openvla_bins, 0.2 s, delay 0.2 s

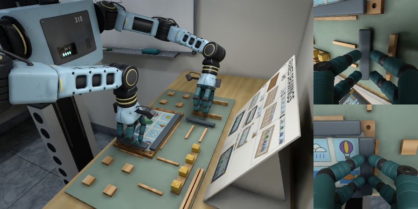R -75 110 678, 9 86 50, -47 48 -74, 4, tips 19 -9 130, 19 12 131, -19 12 131, -19 -9 130. L 173 16 800, -21 98 2, 45 8 89, 11, tips 19 14 131, 19 -14 131, -19 -14 131, -19 14 131. Base. Camera 492, -9 -86 -50

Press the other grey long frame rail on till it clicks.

128 131 130 128 128 128 0 128 128 128 128 128 128 128 128 128 128 128 128 128 128 128 128 128 128 26 128 128 128 128 128 128 128 128 128 128 128 128 128 128 128
